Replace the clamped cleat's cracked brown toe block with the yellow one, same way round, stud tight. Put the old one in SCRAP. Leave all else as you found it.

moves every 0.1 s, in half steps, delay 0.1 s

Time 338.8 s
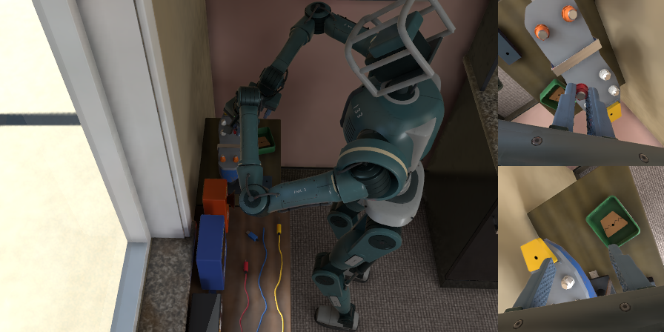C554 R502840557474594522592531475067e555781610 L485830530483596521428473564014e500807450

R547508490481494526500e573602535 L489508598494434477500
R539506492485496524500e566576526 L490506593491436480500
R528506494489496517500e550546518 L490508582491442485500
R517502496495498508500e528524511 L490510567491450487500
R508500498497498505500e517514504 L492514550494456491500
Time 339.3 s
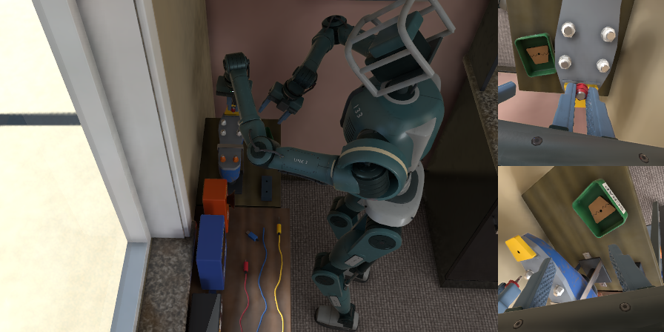C554 R514842554452588505584547472067e573803619 L483832556495600506401495511014e508798484

L496518528494468494500
L498518511495480497500
L498510503498490499500
L497504501
L498500499
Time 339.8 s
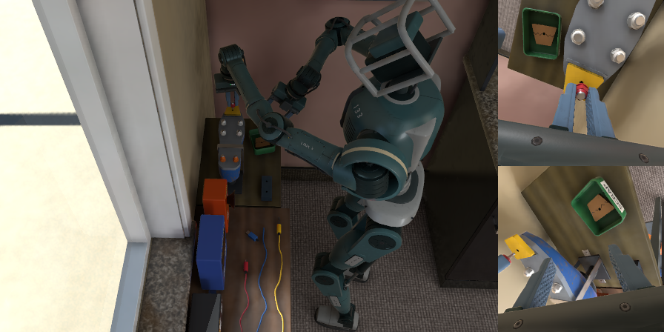C554 R515842554450587503583549472067e575804619 L482836563500600500401500485014e515791497

hold
hold
L500502500
L500506500
L499508502
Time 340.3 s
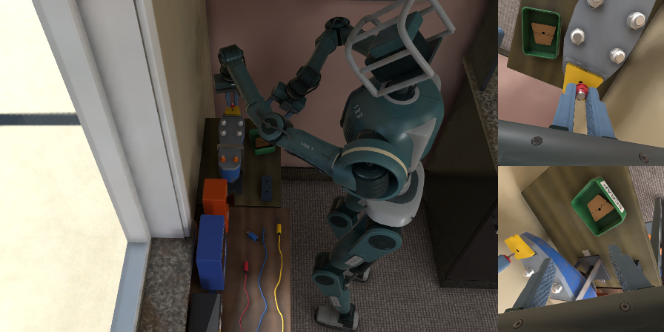C554 R515842554450587503583549472067e575804619 L482836563500600500401500485014e515792496

L499508502
L502508501
L502508501
L500508500
L500510500
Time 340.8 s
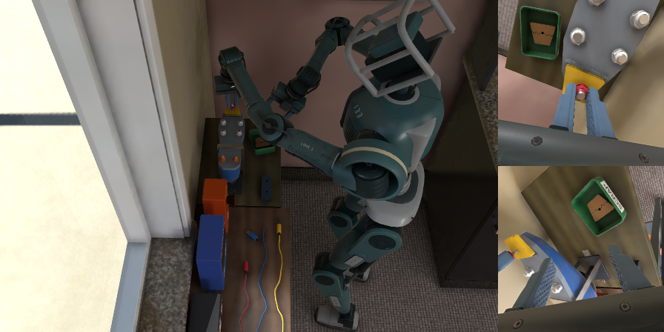C554 R515842554450587503583549472067e575804619 L482838563500600500401500485014e515792497

L500510500
L498508499
L500508500
L500508500
L500508500
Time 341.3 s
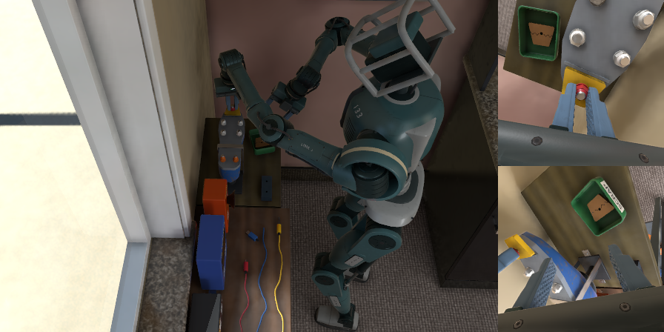C554 R515842554450587503583549472067e575804619 L482841563500600500401500485014e516794496

hold
hold
L500504500500534500500
R500500500 L500504500500568500500
L500504500500592500500
L500504500500604500500
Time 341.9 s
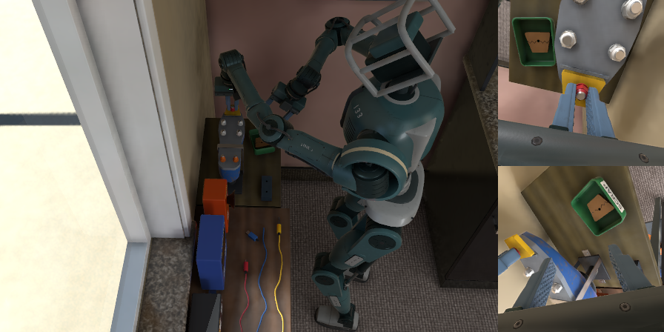C554 R515842554450587504583549472067e575804619 L482841563500600500400500510014e515793496

R500500500 L500504500500612500500
L500504500500612500500
L500506500499614502500
L500506500499614502500
L500506500500614500500
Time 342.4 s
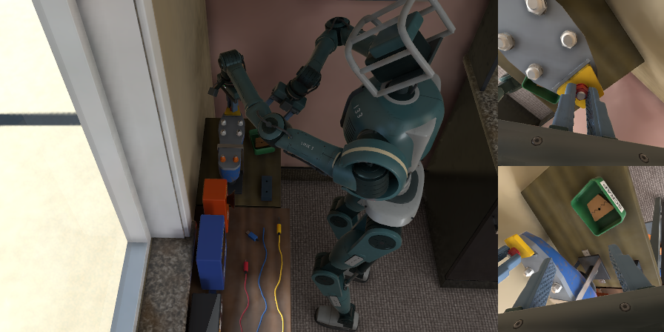C554 R515842554450587503583549472067e575804619 L482841563500600500454500589014e514792496

L500506500500614500500
L500506500500612500500
L500506500499614502500
L500506500499614502500
L500506500500612500500
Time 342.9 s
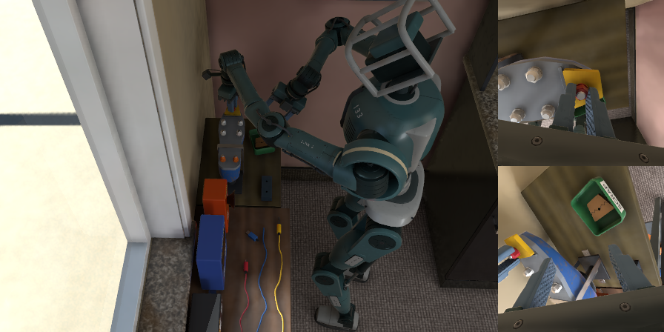C554 R515842554450587504583549472067e575804619 L482841563500600500555500584014e514790495

L500506500500614500500e500506500
L500506500499614502500
L500506500499614502500
L500506500500612500500
L500506500500612500500
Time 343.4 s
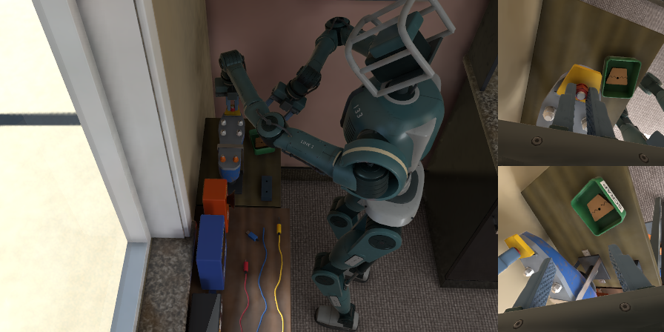C554 R515842554450587504583549472067e575804619 L482841563500600500600500495014e513790495

L500506500499614502500
L500506500499614502500
L500506500499614502500
L500506500499614502500
L500506500500612500500
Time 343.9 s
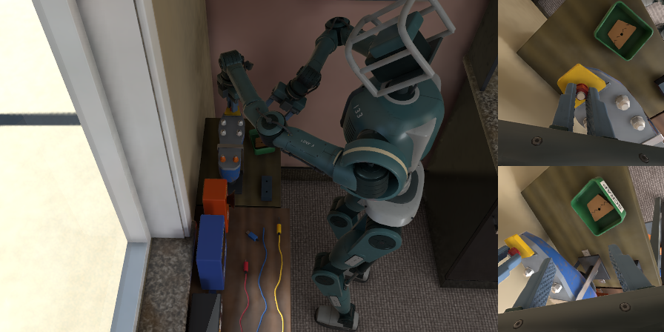C554 R515842554450587504583549472067e575804619 L482841563500600500546500411014e513789494

L500506500500600500500
L500506500499584502500
L500506500499558502500
L500506500500536500512
L500506500498518499500
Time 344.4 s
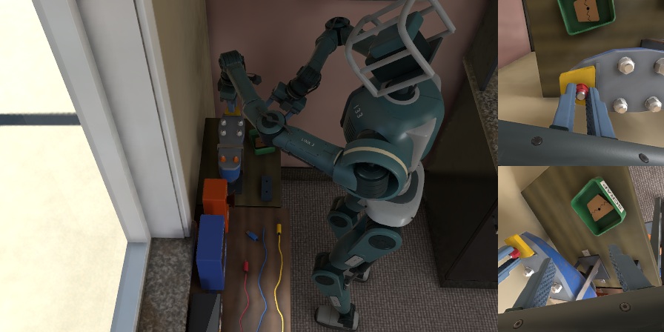C554 R515842554450587504583549472067e575804619 L482841563500600501467500406014e512788494

hold
hold
L500498500502494501500
L500498500500462500500
L500500500500426500500
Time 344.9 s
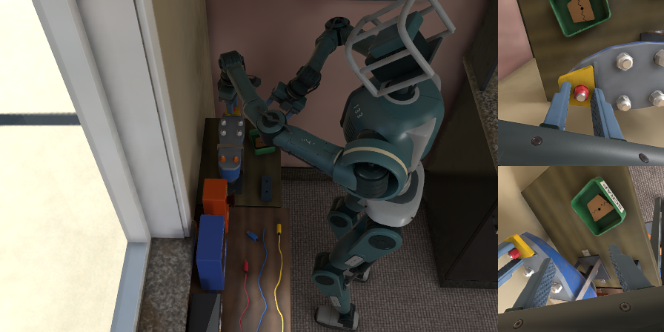C554 R515842554450587503583549472067e575804619 L482842563500600500461500408026e513788494

L502500501500404500500e502508501
L500500500500394500500
L500500500501388498500
L500500500501386498500
L498500499500388500500
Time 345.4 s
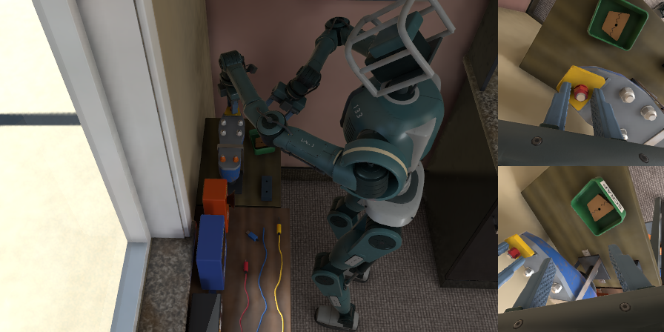C554 R515842554450587503583549472067e575804619 L482842563500600500546500411026e513789494

L500500500500388500500
L500500500500388500500
L500500500500388500500
L500500500500388500500e504510500
L500500500501390498500
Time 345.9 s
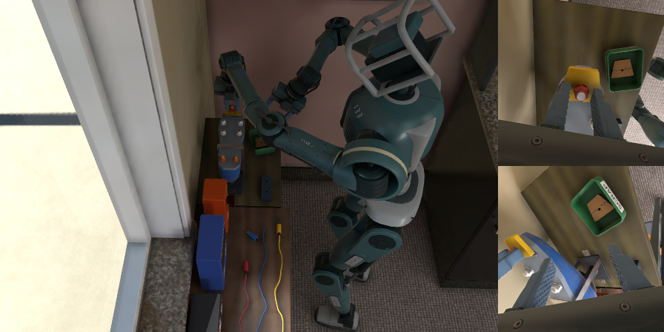C554 R515842554450587503583549472067e575804619 L482842563500600500600500495026e513789495

L500500500501388498500
L500498500500390500500
L500500500500388500500
L500500500500388500500
L500500500500388500500
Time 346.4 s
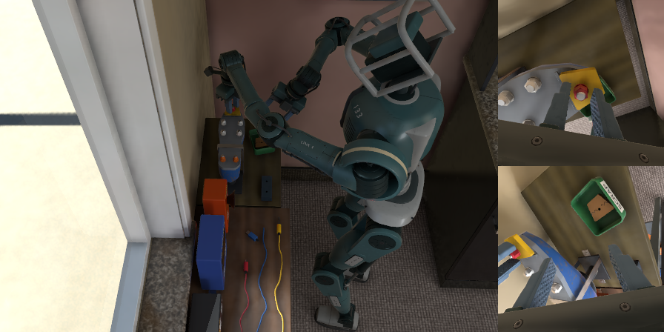C554 R515842554450587503583549472067e575804619 L482842563500600500555500583026e514791495

L500500500500388500500
L500500500500388500500
L500500500501388498500
L500500500501388498500
L500500500500390500500e506510506
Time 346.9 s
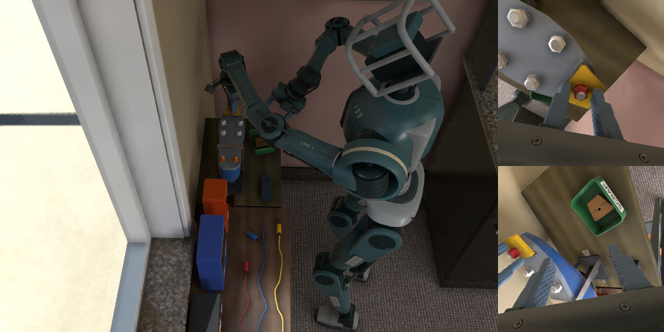C554 R515842554450587503583549472067e575804619 L482842563500600500455500589026e514792495

L500498500500388500500
L502498501501390498500
L500500500501398498500
L500500500500410500500
L500500500500446500500
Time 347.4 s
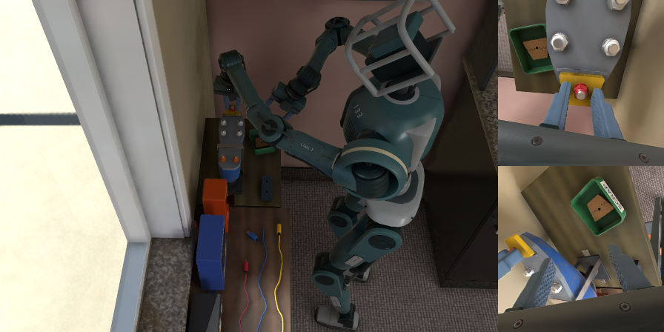C554 R515842554450587503583549472067e575804619 L482841563500600500400500509026e515794496

hold
hold
L500500500500500500500
hold
L500500500500500500474
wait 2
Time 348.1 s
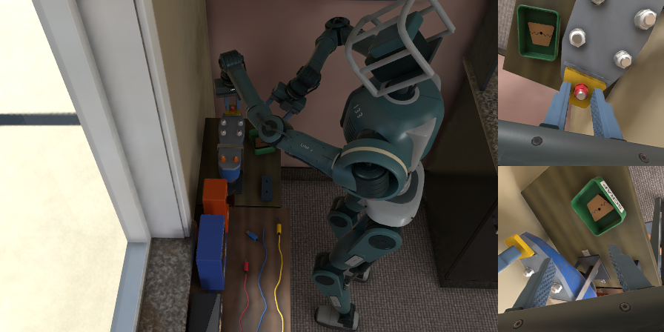C554 R515842554450587503583549472067e575804619 L482841563500600500401500485026e515794496

hold
hold
hold
L500500500500506500500
L500500500500532500500
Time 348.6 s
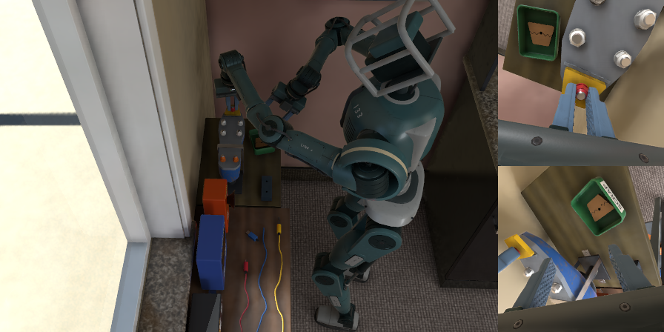C554 R515842554450587503583549472067e575804619 L482841563500600500401500486014e515794496

L500500500500564500500
L500500500499590502500
L500500500499604502500
L500500500499610502500
L500500500499612502500
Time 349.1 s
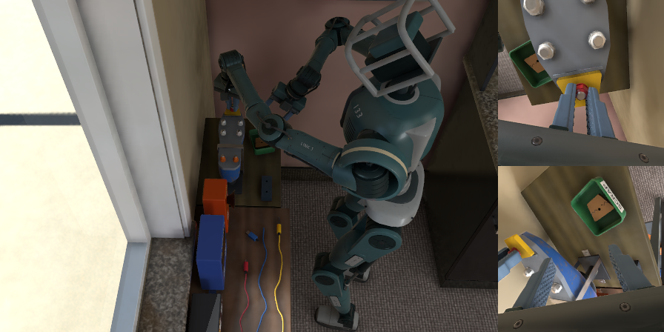C554 R515842554450587503583549472067e575804619 L482841563500600500417500555014e515793496

L500500500499612502500
L500500500499612502500
L500500500499612502500
L500500500500612500500
L500500500500612500500e501502498
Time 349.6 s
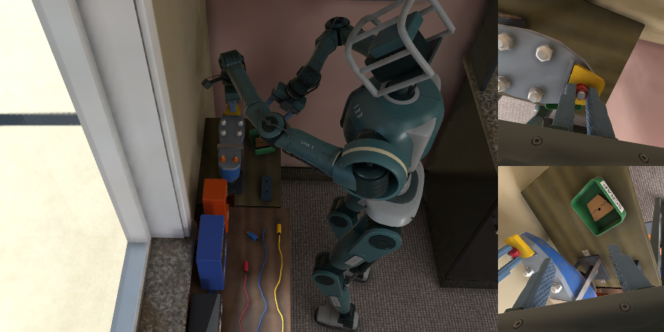C554 R515842554450587503583549472067e575804619 L482841563500600500506500600014e514791495

L500500500499612502500
L499500502499612502500
L499500502500612500500
L499500502500612500500
L499500502502612501500
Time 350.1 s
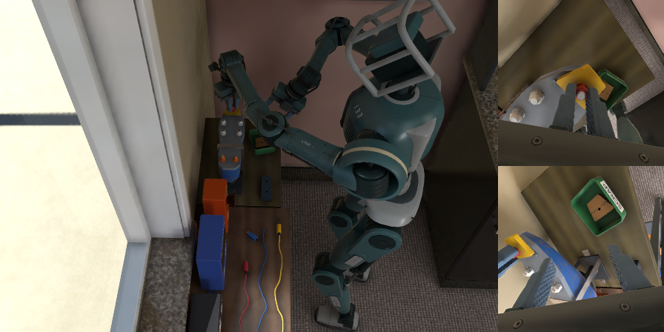C554 R515842554450587504583549472067e575804619 L482841563500600499589500545014e514790495

L499500502502612501500
L499500502500612500500
L499500502501612503500
L499500502501614503500
L500500500500612500500
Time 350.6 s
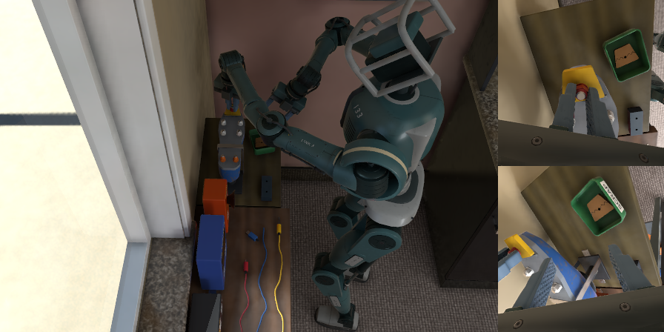C554 R515842554450587503583549472067e575804619 L482842563500600500584500446014e513789495

L500500500500612500500
L500500500500612500500
L500500500499608502500
L500500500499598502500
L500500500500584500500e502504501
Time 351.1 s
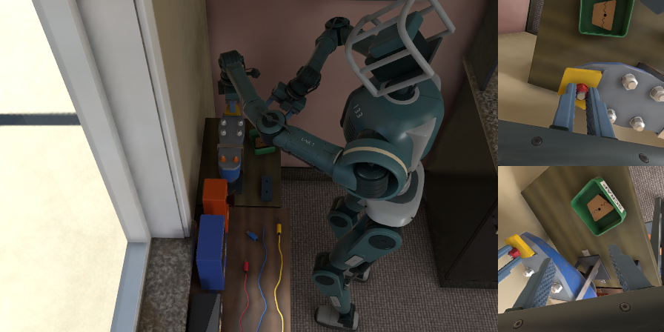C554 R515842554450587503583549472067e575804619 L482842563500600500498500400014e513788494

L500500500500558500500
L500500500500534500512
L500500500500516500500
hold
hold
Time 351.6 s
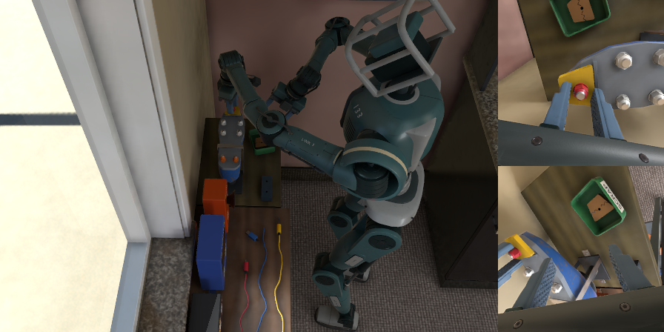C554 R515842554450587503583549472067e575804619 L482842563500600500460500408026e513788494

L500500500500494500500
L500500500500462500500
L500500500500426500500
L500500500500404500500
L500500500500394500500
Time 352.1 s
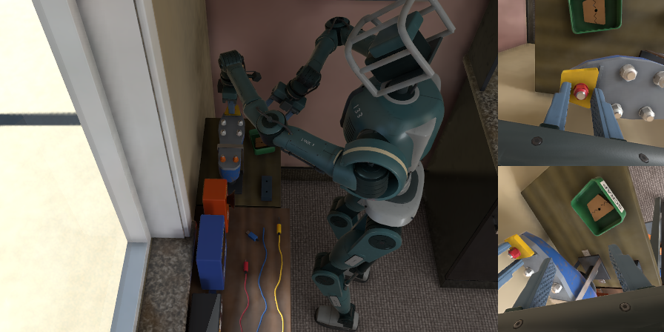C554 R515842554450587503583549472067e575804619 L482842563500600500496500400026e513788495

L500500500500388500500
L500500500501388498500
L500500500501390498500
L500500500500388500500
L500500500500388500500
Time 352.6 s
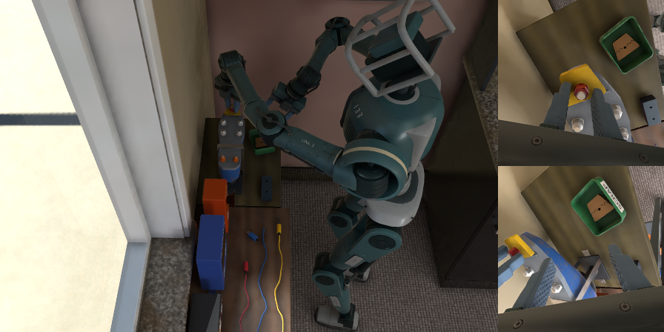C554 R515842554450587503583549472067e575804619 L482842563500600500583500445026e513789495

L500500500500388500500e503510502
L500502500500386500500
L500502500500388500500
L500500500500390500500
L500500500500388500500
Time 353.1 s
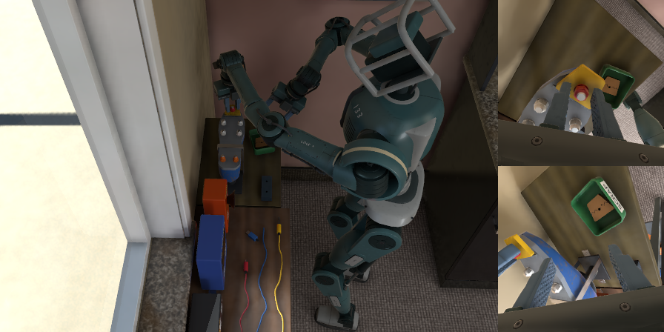C554 R515842554450587503583549472067e575804619 L482842563500600500589500545026e514790495

L500500500500388500500
L500500500500386500500
L500500500500388500500
L500500500501388498500
L500500500501390498500
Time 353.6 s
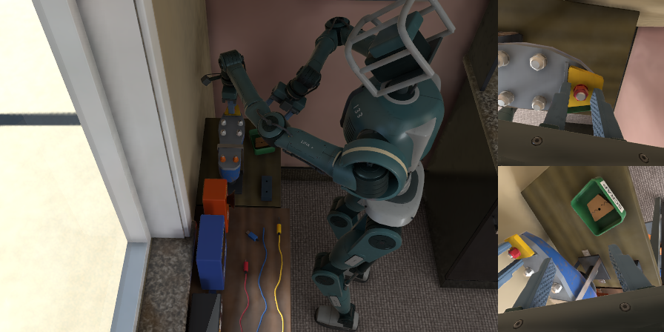C554 R515842554450587503583549472067e575804619 L482842563500600500506500600026e514791496

L500500500500388500500
L502500501500390500500e505512503
L502500501500390500500
L500500500500388500500
L498500499500388500500
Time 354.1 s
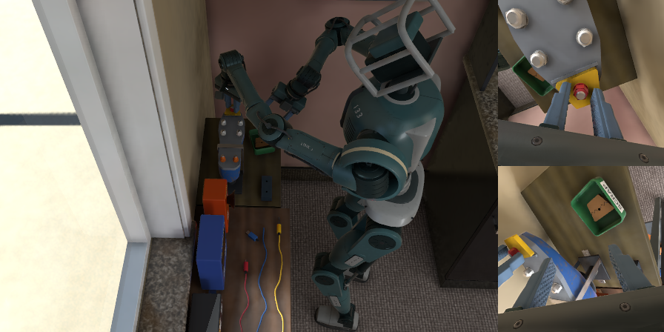C554 R515842554450587503583549472067e575804619 L482842563500600500417500556026e515793496

L501500498501396498500
L500500500501412498500
L500500500500444500500
L500500500
hold
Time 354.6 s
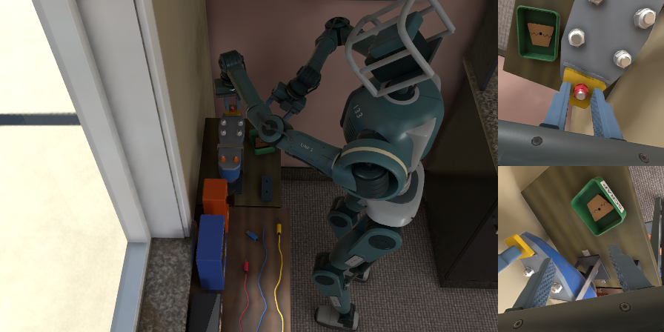C554 R515842554450587503583549472067e575804619 L482842563500600500401500485026e515794496

hold
L500500500500500500474
hold
hold
hold
hold
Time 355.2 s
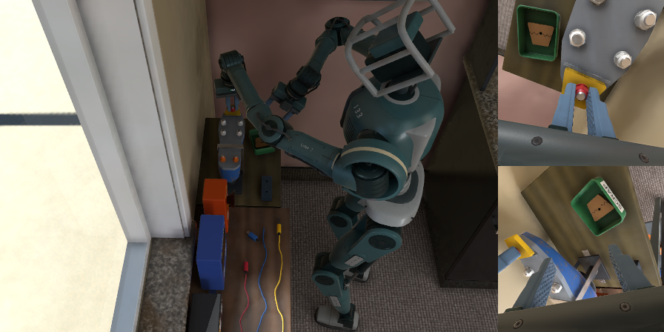C554 R515842554450587503583549472067e575804619 L482842563500600500401500485015e515794496

hold
L500500500500506500500
L500500500500534500500
L500500500500564500500
L500500500500590500500
